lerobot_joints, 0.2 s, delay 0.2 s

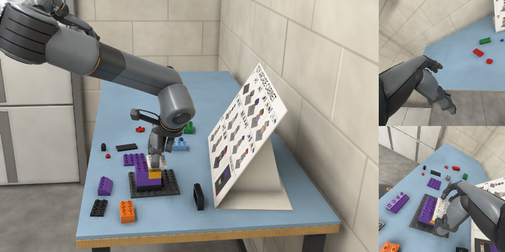R joints 18 78 -42 83 123 -55 -66, 455 -430 80, -19 10 -98, 58 81 -3, 34, tips 17 12 112, 27 81 112, 6 45 64, -14 43 57. L joints 17 23 -31 123 6 -94 41, 528 121 248, 0 0 -100, -100 0 0, 96, tips 17 13 122, 29 -106 123, 6 -107 125, -18 -107 121. Torso joints 795. Base. Camera -115 -1295 617, 57 72 -39, 79 -61 2
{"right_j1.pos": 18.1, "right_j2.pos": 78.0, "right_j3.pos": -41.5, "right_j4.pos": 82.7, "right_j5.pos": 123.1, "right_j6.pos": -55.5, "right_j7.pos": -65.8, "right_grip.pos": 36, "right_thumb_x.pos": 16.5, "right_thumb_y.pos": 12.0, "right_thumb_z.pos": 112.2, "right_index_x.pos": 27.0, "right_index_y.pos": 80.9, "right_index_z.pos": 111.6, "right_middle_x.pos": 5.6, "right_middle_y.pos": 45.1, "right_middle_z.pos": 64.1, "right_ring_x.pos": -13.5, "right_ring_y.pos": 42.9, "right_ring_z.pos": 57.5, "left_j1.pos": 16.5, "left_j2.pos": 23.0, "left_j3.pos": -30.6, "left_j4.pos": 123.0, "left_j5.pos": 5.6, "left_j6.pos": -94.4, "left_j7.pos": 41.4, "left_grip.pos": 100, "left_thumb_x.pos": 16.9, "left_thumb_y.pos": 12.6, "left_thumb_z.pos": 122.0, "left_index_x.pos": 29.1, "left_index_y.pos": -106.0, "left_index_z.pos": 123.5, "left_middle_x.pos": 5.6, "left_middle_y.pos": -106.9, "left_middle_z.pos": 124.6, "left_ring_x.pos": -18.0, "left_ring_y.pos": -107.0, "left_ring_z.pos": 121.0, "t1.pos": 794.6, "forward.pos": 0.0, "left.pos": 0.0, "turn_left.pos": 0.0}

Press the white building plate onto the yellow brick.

{"right_j1.pos": 19.3, "right_j2.pos": 77.2, "right_j3.pos": -43.4, "right_j4.pos": 81.1, "right_j5.pos": 123.6, "right_j6.pos": -55.1, "right_j7.pos": -66.9, "right_grip.pos": 20, "right_thumb_x.pos": 21.1, "right_thumb_y.pos": 40.8, "right_thumb_z.pos": 102.8, "right_index_x.pos": 25.0, "right_index_y.pos": 53.8, "right_index_z.pos": 100.6, "right_middle_x.pos": 5.6, "right_middle_y.pos": 45.1, "right_middle_z.pos": 64.0, "right_ring_x.pos": -13.4, "right_ring_y.pos": 42.9, "right_ring_z.pos": 57.4, "left_j1.pos": 16.7, "left_j2.pos": 22.9, "left_j3.pos": -30.5, "left_j4.pos": 122.9, "left_j5.pos": 5.7, "left_j6.pos": -94.6, "left_j7.pos": 41.4, "left_grip.pos": 100, "left_thumb_x.pos": 16.8, "left_thumb_y.pos": 12.6, "left_thumb_z.pos": 122.0, "left_index_x.pos": 29.1, "left_index_y.pos": -106.0, "left_index_z.pos": 123.5, "left_middle_x.pos": 5.6, "left_middle_y.pos": -106.9, "left_middle_z.pos": 124.6, "left_ring_x.pos": -18.0, "left_ring_y.pos": -107.0, "left_ring_z.pos": 121.0, "t1.pos": 793.6, "forward.pos": 0.0, "left.pos": 0.0, "turn_left.pos": 0.0}
